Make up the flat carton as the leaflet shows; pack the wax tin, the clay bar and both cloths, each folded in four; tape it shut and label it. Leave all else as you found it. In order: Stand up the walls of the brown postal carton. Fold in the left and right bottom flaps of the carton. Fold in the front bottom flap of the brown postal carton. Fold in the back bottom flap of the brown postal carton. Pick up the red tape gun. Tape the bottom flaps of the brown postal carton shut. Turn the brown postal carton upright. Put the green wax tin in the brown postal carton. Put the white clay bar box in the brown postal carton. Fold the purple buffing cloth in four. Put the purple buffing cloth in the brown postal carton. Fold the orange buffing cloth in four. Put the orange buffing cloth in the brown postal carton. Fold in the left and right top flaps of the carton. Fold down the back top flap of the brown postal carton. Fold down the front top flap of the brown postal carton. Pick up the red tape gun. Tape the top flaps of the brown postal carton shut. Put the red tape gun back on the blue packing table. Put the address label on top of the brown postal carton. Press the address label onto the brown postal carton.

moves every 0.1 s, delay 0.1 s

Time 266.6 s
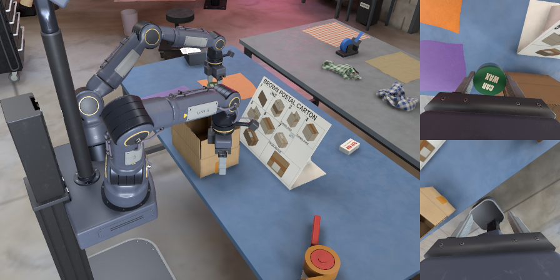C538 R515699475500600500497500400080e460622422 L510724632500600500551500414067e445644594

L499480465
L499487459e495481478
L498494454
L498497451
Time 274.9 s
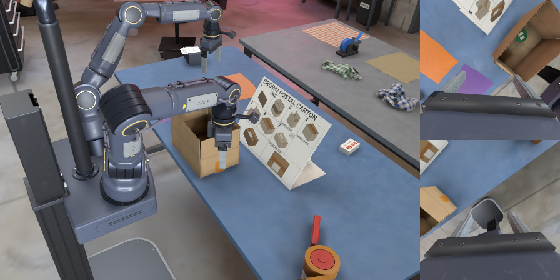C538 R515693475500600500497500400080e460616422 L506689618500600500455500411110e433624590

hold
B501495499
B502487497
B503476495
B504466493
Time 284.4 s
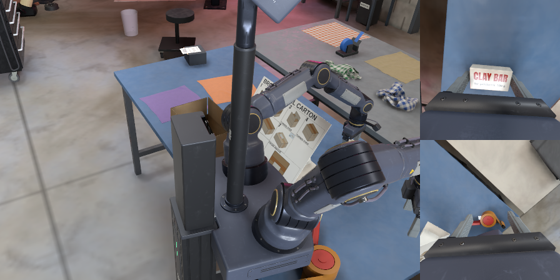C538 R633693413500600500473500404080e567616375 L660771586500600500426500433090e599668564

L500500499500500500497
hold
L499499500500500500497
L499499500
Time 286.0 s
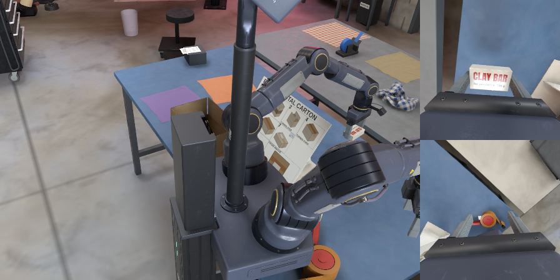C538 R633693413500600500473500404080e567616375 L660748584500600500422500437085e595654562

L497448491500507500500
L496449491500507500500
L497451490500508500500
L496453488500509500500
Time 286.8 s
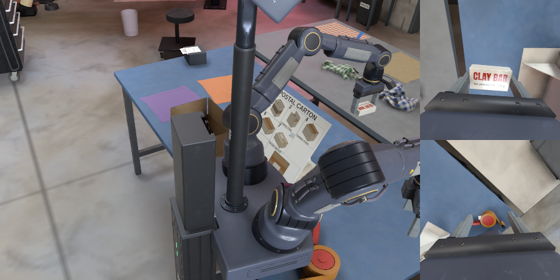C538 R633693413500600500473500404080e567616375 L657712573500600500408501460085e584633556

L494475470500518500500
L493475471500518500500
L493475471500518500500
L493476472500518500500
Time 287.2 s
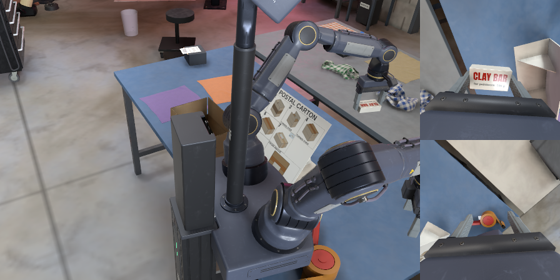C538 R633693413500600500473500404080e567616375 L655701561500600501401500485085e579627553

L494477470499518500500
L493481470499517500500
L493486468500518500500
L492491468500518500500
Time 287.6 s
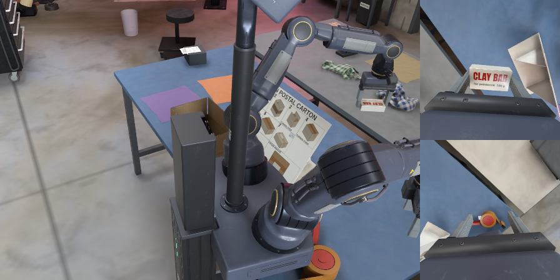C538 R633693413500600500473500404080e567616375 L653693549500600500401500511085e575622549

L492495465500518500500
L492498466500517500500
L491499465500518500500
L491499465500518500500
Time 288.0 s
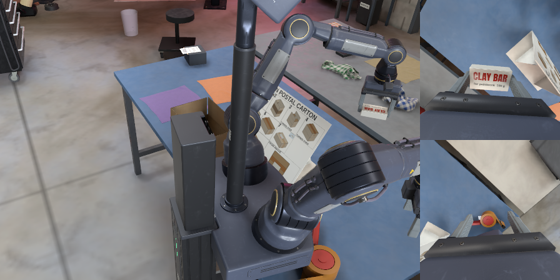C538 R633693413500600500473500404080e567616375 L650692534500600500407500536085e573620546

L491499465500518500500
L492499465499518500500
L492499465499518500500
L491499464500518500500
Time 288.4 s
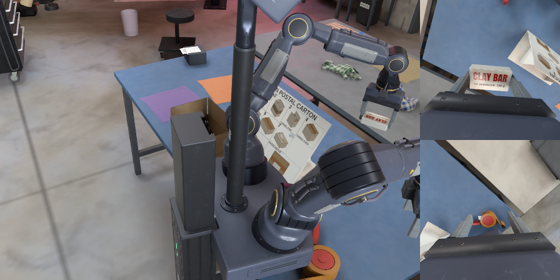C538 R633693413500600500473500404080e567616375 L647692520500600500419500559085e573618544

L491500465500518500500
L491499465500518500500
L491499466500517500500
L491499465500517500500
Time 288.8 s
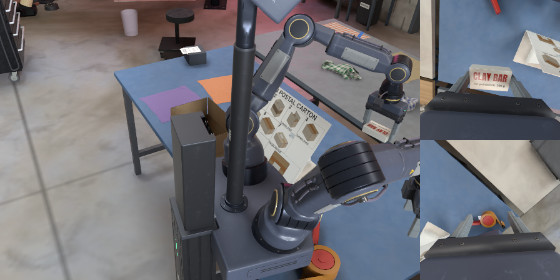C538 R633693413500600500473500404080e567616375 L644692505500600500437500578085e574618540

L492499465499518500500
L492499466499518500500
L491499465500518500500
L491499467500517500500
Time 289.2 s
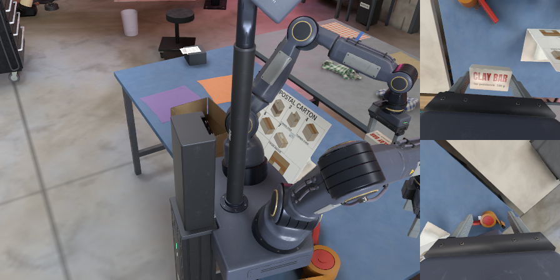C538 R633693413500600500473500404080e567616375 L641692490500600500459500591085e577618536

L494499478500511500500
hold
hold
hold
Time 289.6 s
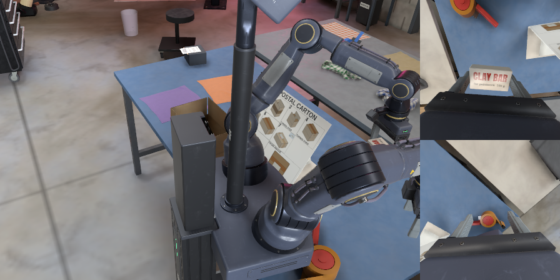C538 R633693413500600500473500404080e567615375 L639692483500600500471500596085e580619532

hold
hold
hold
L498499502
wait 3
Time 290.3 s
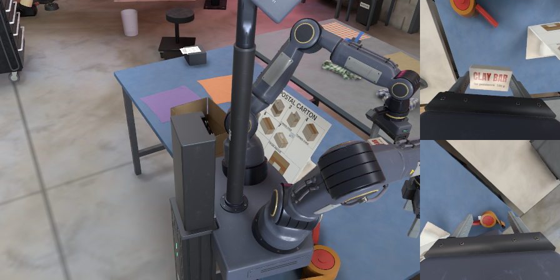C538 R633693413500600500473500404080e567616375 L639692483500600500471500596085e579619532

hold
B494499501
B484497503
B472495505
B461494506
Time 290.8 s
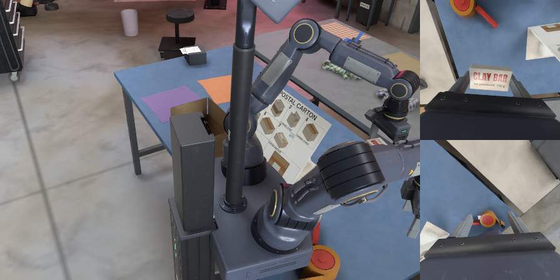C538 R632693412500600500474500404080e564616374 L637692483500600500470500596085e577619531

B450492508
L498499500 B443491509
B437489510
B434489511
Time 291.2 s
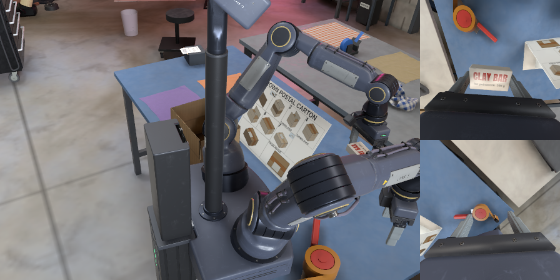C538 R615693405500600500476500403080e549616366 L618692476500600500468500595085e557619524

B432488512
B433489511
B435489511
B440490510
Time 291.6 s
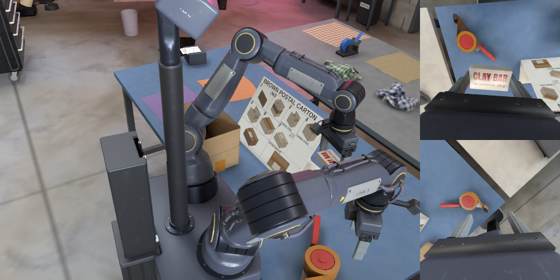C538 R591693395500600500479500402080e527616354 L593692466500600500465500594085e531619512

B448491509
B457493507
B467495505
B478497503
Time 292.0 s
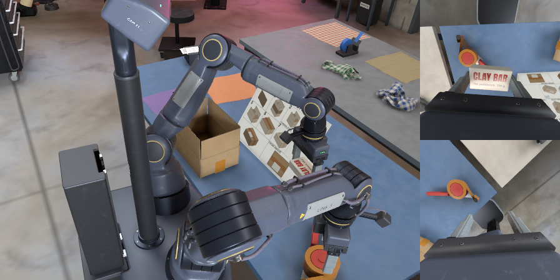C538 R572693387500600500481501402080e510615344 L572692457500600500463500593085e509619501

hold
B497503501
B499511502
B497521504
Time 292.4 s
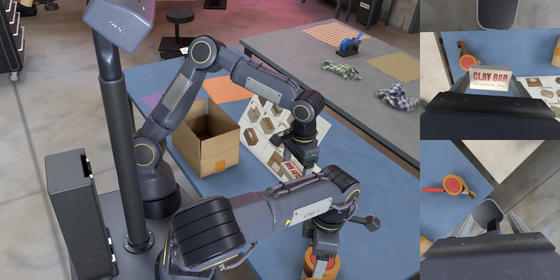C538 R568693385500600501482501402080e505615342 L567692455500600500462500593085e504619499

B495530505
B493539507
B493546508
B492553509
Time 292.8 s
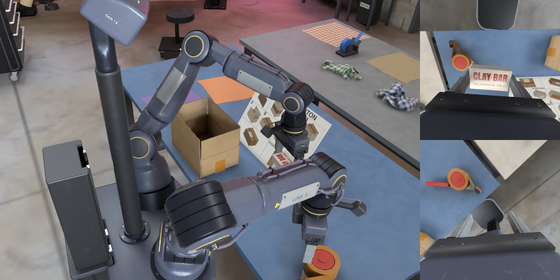C538 R562693396500600500483500401080e500616352 L561692467500600500461500592085e496619510

B490559510
B489565512
B489569513
B488570513
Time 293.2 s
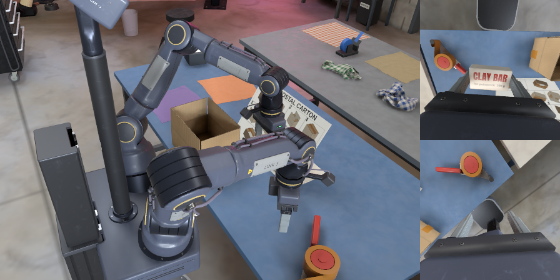C538 R551693420500600501486501401080e489616374 L547692490500600500458500591085e481619532

B488573513
B488572512
B488573512
B488569512
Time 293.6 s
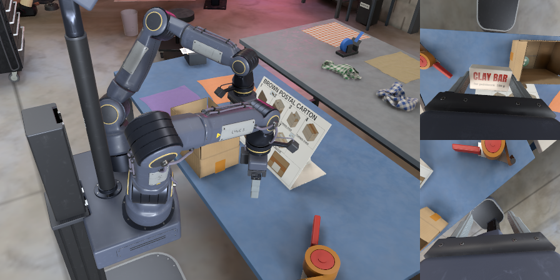C538 R535693449500600500490500401080e476616401 L529692519500600500455500589085e462619558

B489565512
B490561511
B491556510
B492549509
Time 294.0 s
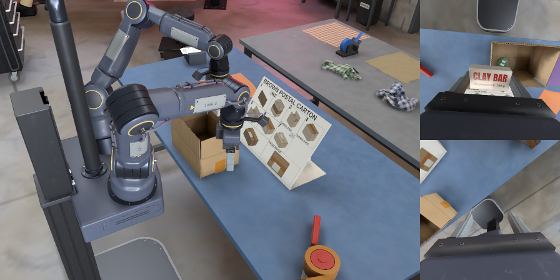C538 R519693475500600500493500400080e462615425 L511692545500600500452500588085e443619581

B493541507
B495533506
B496525504
B498515503
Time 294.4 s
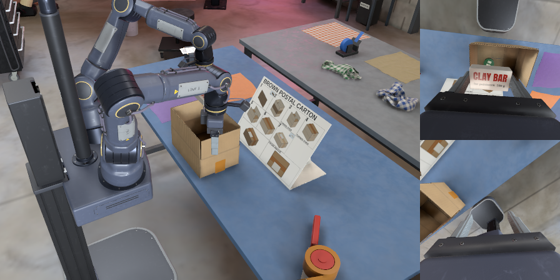C538 R509693492500600500495500400080e452615440 L499692562500600500450500587085e430619596

hold
hold
hold
hold
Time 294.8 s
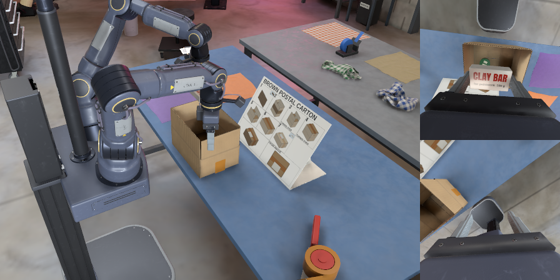C538 R507693495500600500496500400080e451615444 L496692565500600500450500586085e427619599

hold
hold
hold
L499502500
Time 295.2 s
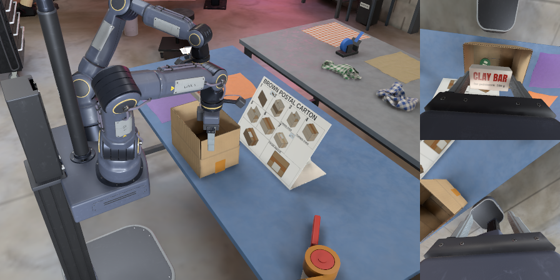C538 R507693495500600500496500400080e451616443 L496692565500600500450500586085e427619599

L500517497
L501533493
L502542491
L502542491
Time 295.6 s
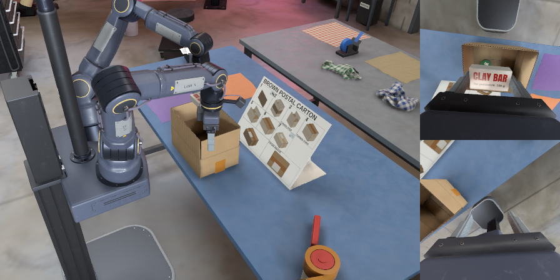C538 R507693495500600500496500400080e451616443 L497701563500600500450500586085e430621599

L501543492500501500500
L501543492
L501542495
L500542498
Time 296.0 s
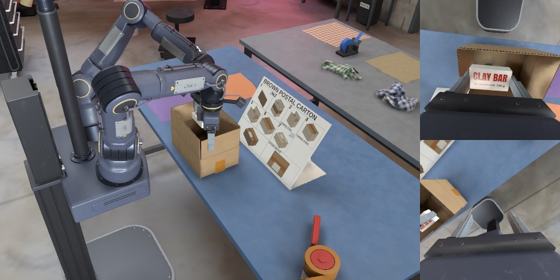C538 R507693495500600500496500400080e451616443 L498719559499600500450499587085e438626597

L499542500
L498542500
L498541501
L499541501
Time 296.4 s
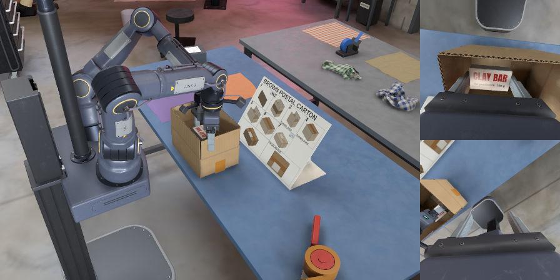C538 R507693495500600500496500400080e451616443 L498737559499600500450499587085e445633596

L499542500
L499542500
L499542500
L499538501
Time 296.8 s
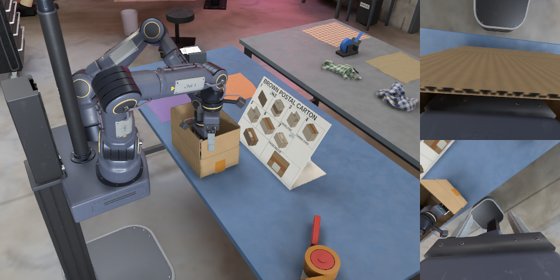C538 R507693495500600500496500400080e451616443 L498755559499600500451499587085e453642595

L498528500
L498515500
L499508500
L499507500
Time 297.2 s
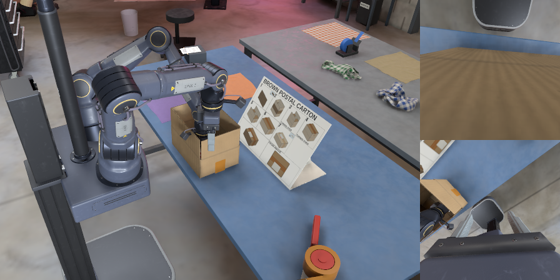C538 R507693495500600500496500400080e451616443 L498766559499600500450500587085e457649593

L499507500
L499506500
L499504501
L499501501
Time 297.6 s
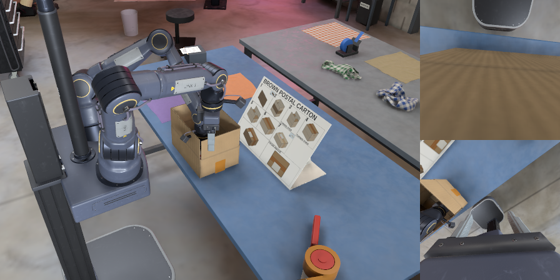C538 R507693495500600500496500400080e451616443 L498769559500600500451500587085e458652592

hold
hold
L499500501500500500511
hold
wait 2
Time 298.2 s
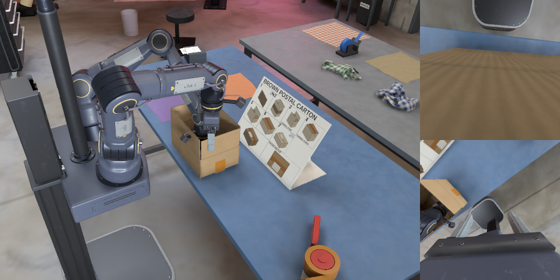C538 R507693495500600500496500400080e451615443 L498769559500600500451500587093e458652592

hold
hold
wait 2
L499492500
L499484500
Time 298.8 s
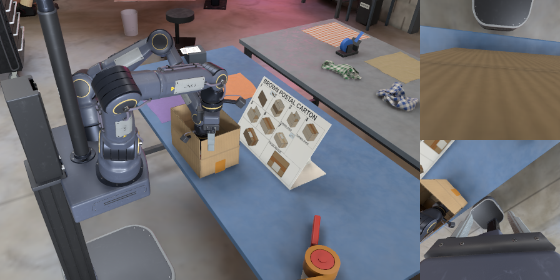C538 R507693495500600500496500400080e451616443 L498769559500600500451500587096e459652592

L499480500
L499479500
L499473500
L499465500
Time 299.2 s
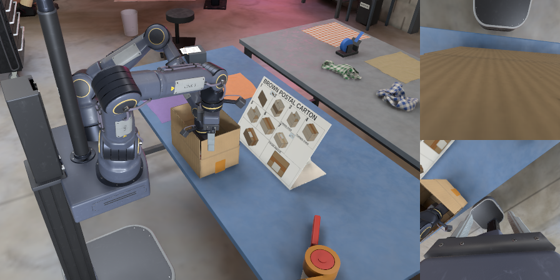C538 R507693495500600500496500400080e451616443 L498761559500600500451500587096e456647594

L498461500
L498459500
L498460500
L499460501
